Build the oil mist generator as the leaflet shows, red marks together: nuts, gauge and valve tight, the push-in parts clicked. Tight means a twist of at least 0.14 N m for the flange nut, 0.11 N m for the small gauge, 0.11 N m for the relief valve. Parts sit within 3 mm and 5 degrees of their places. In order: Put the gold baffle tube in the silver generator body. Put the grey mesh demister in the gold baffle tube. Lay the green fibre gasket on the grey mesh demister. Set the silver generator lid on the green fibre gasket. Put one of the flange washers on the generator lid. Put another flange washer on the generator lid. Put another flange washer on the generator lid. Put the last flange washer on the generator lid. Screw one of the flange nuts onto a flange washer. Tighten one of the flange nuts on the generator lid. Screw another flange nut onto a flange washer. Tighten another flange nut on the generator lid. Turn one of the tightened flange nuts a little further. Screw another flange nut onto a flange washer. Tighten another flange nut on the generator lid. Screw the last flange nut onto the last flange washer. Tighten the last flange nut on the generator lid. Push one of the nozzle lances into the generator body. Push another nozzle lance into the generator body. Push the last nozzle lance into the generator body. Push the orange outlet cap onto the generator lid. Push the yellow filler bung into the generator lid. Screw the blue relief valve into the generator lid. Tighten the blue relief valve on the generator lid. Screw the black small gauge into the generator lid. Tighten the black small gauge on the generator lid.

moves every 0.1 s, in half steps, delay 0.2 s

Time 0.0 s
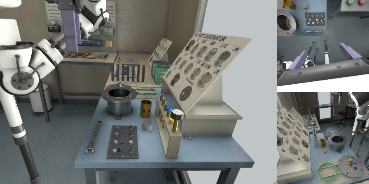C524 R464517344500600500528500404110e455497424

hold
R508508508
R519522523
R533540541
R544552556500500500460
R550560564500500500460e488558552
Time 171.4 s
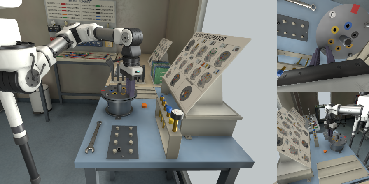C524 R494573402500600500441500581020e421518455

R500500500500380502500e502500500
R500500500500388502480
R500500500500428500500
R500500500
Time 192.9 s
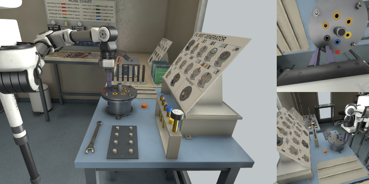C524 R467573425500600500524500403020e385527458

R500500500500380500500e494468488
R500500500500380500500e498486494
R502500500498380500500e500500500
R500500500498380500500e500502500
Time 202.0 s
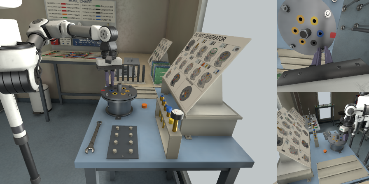C524 R468573425500600500405500469012e383517454

R500500500500620500500
R500500500500620500500e506518506
R500500500500620500500e504508502
R500500500500620500500e500494498
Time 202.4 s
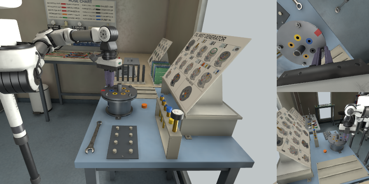C524 R467573425500600500415500553012e386529459

R500500498500620500500e502506502
R500500498500620500500e500498500
R500500498500622500500e496496500
R500500498500622500500e496496500
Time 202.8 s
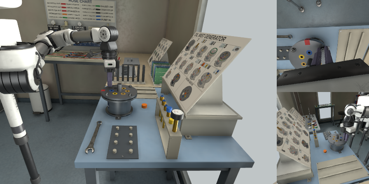C524 R467573426500600500486500599012e386529459

R500500498500620500500e502500500
R500500498500620500500e502500500
R500500498498620500500e500502500
R500500498498620500500e502502500
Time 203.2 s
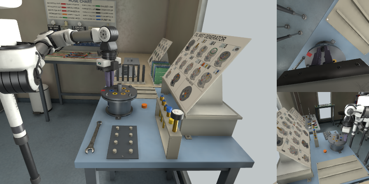C524 R467573426500600500567500574012e386529459

R500500498500620500500e500504502
R500502496498622500500e500504502
R500500496498622500500e498494498
R500502496500620500500e502502500
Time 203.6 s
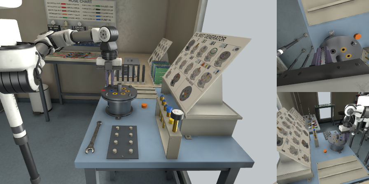C524 R467573426500600500600500497012e386529459

R498502498500620500500e498502500
R498502498498620500500e498508502
R498502498500620500500
R498502498500612500510
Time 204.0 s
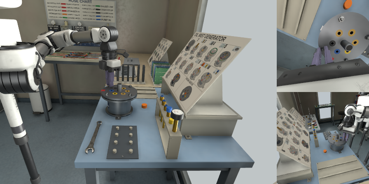C524 R468573426500600500562500421012e386529459

R498502498500572502508
R498502498500528502500
hold
R500500500500492500500
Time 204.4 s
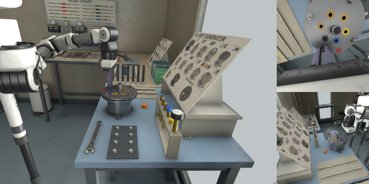C524 R468573426500600500493500400013e388535460

R500500500500452500500
R500498500500408500500e486456490
R500498500500384500500
R500498500500380500500
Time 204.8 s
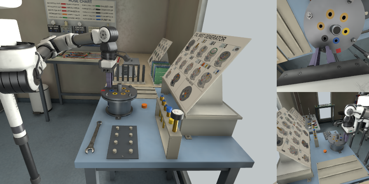C524 R467573425500600500504500400020e388534460

R500500500500380500500
R500500502500380500500e485444479
R500500500500380498500e487458484
R500500500500380498500e490480492
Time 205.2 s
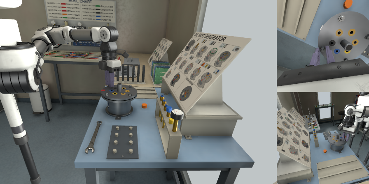C524 R467573425500600500578500437020e385523457

R500500500500380500500e502500500
R500500500500380500500e500496498
R500500500500380500500e500504502
R500500500500380500500e498498500
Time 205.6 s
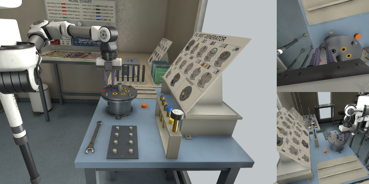C524 R467573425500600500598500519020e383517455

R500500500500380500500e500500500
R500500500500380500500e500504502
R500500500500380500500e498498500
R500500500500378500500e500500500
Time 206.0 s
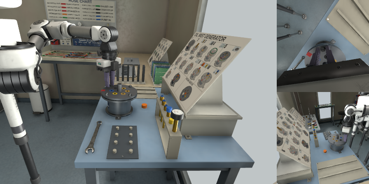C524 R467573425500600500548500588020e383517455

R500500500500378500500e498496498
R500500500500380500500e502502500
R500500500500380500500e500502500
R500500500500380500500e498500500
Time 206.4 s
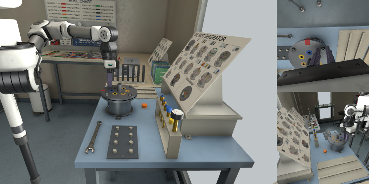C524 R467573425500600500464500593020e383517455

R500500500500380500500e500500500
R500500500500380500500e498496498
R500500500500380500500e500504502
R500500500500388500480e500492496
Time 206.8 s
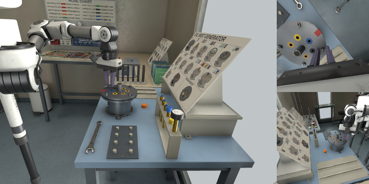C524 R467573425500600499405500532020e383517455

R500500500500428500500
hold
R500500500500496500500
hold
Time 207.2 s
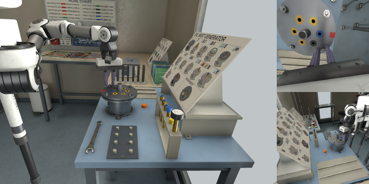C524 R467573425500600500408500460019e383516454

hold
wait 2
R498500500500548500500
R498500500500596500500
R498500500500620502500e515558523
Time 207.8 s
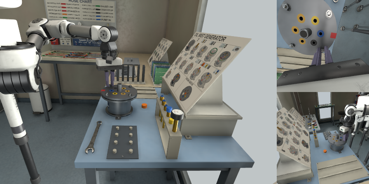C524 R468573425500600500408500461012e383515454

R500500500500622500500
R500500500500620500500
R500500500500620500500e506524508
R500500500500620500500e506514504
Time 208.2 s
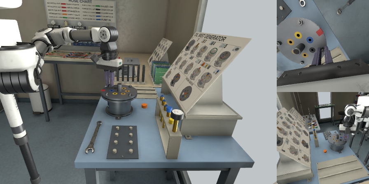C524 R467573425500600500410500544012e385526458

R500500500500620500500e500498500
R500500498500620500500e502504502
R500500498500620500500e498496500
R500500498500620500500e500500500
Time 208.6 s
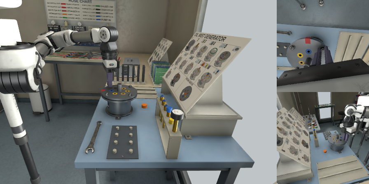C524 R467573426500600500475500597012e386530459

R500500498500620500500e498492498
R500500498500620500500e498504502
R500500498500620500500e498498500
R500500498498622500500e502508502
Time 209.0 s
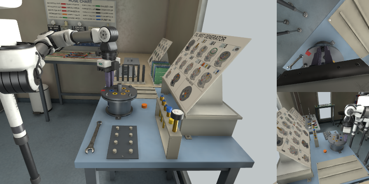C524 R467573426500600500558500581012e386529459

R500500498498622500500e498498500
R500500496500620500500e502506502
R500500496500620500500e500498500
R500500496498620500500e502508502
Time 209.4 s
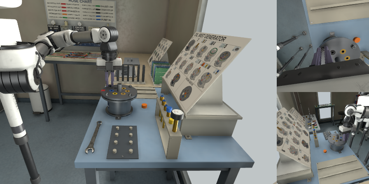C524 R467573426500600500600500507012e386530459

R498500498498620500500e498496498
R498500498500620500500e498490496
R498500498500620500500e500496498
R498500498500622502500
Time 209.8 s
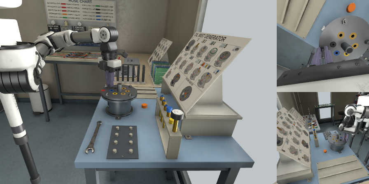C524 R468573426500600500570500429012e386530459

R498500498500614502510e514532508
R498500498500572500508
R498500498500528500500
hold
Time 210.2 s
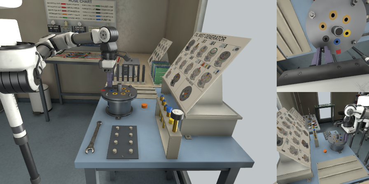C524 R468573426500600500496500400012e387533460

hold
hold
R500500500500490500500
R500500500500452500500
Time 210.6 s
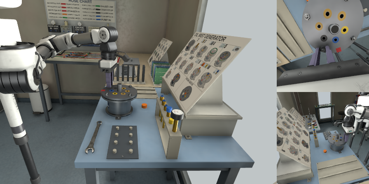C524 R467573425500600500490500400020e387534460

R500500500500412500500
R500500500500390500500
R500500500500384500500e486450486
R500500500498384500500
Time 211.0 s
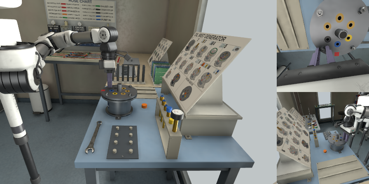C524 R467573425500600500532500405020e386531459

R500500502498386500500e487444480
R500500502500386500500e489452482
R500498500500384500500e494480492
R500500498500384500500e500504502
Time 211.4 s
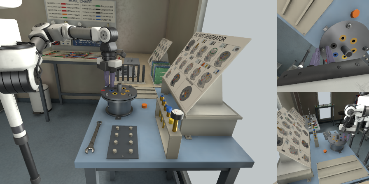C524 R467573426500600500592500461020e383520456

R500500500500384500500e500500500
R500500500500384500500e502506502
R500500500500384500500e498496498
R500500500500386500500e500500500
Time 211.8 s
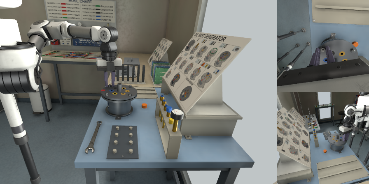C524 R467573425500600500591500542020e383517455

R500500500500386500500e498498500
R500500500500384500500e500504502
R500500500500384500500e498508504
R500500500500384500500e500502500
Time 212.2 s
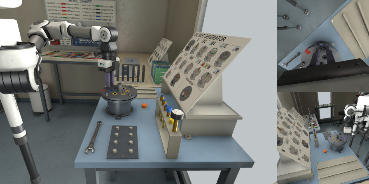C524 R467573425500600500529500596020e383517455

R500500500500386500500e500500500
R500500500500386500500e498494498
R500500500500392500480e502506502
R500500500500430500500e502514506
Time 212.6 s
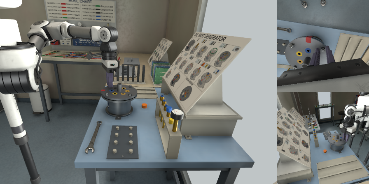C524 R467573425500600500449500586020e383518455

hold
R500500500500496500500
hold
hold
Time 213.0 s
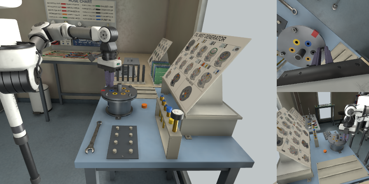C524 R467573425500600500419500558012e383519455

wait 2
R500500500500540500500
R500500500500582500500
R500500500500600500500
R500502498500600500500
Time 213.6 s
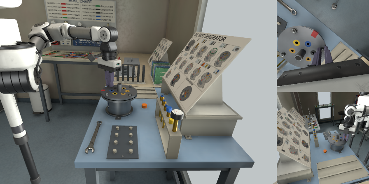C524 R467573425500600500425500566012e384520456

R500502498500602500500
R500502498500602500500e504514504
R500502498500602500500
R500502498500600500500e498494498
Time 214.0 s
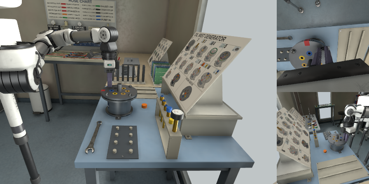C524 R467573426500600500488500599012e386529459

R500502498500602500500e498500500
R500502498498602500500e498496498
R500502498498602500500e500502500
R500502498498598500500e502508502
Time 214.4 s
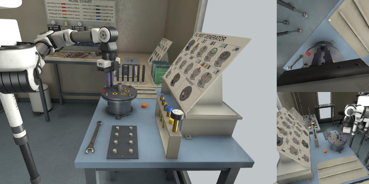C524 R467573426500600500558500582012e386529459

R500502496500590500500e500498500
R500502496500580500500e498498500
R500502496498574500500
R500502496498566500500e504510502
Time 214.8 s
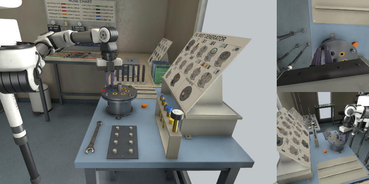C524 R467573426500600500597500525012e386529459

R500502496500542500500
R498502496500518502500
hold
hold
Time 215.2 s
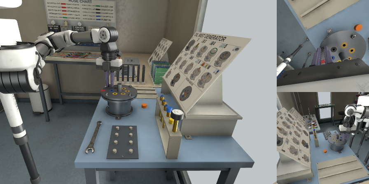C524 R468573426500600500598500482012e386530459

R500500500500500500500
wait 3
R500500500500500500510
R500500500500500500508
hold
hold
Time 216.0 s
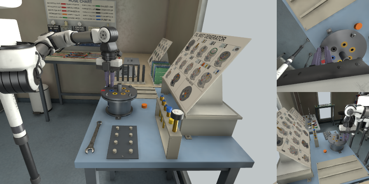C524 R468573426500600500598500480012e386530459

hold
hold
hold
hold
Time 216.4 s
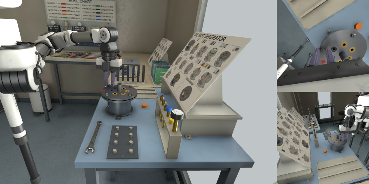C524 R467573426500600500598500480020e386530459

hold
R500486498498500500500
R500472496
R510454494e506448488
R524446489e521426483
R551460478
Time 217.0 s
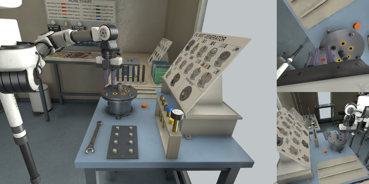C524 R468571425500600500598500480020e386529459

R575482467500500500504
R589496461
R595500459
R596502457
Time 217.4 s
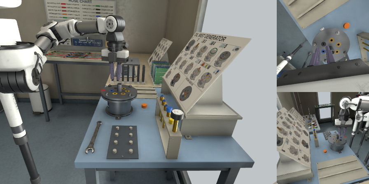C524 R477563421500600500598500480020e397518457

R596502457
R595502459
R597502459
R595502459
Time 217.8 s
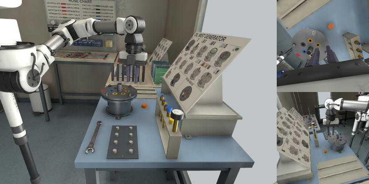C524 R497563413500600499598500480024e419515454

R593502459
R583506465
R569512470
R543524481
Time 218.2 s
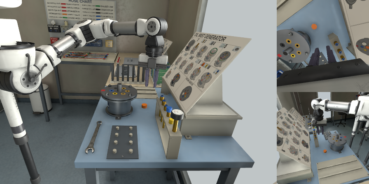C524 R518563404500600499598500480024e440514447

R518530493
R504520500
hold
hold
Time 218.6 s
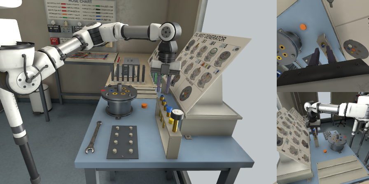C524 R528567400500600499598500480024e450517442

hold
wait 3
R502518502502500500500
R502532504
R502538504
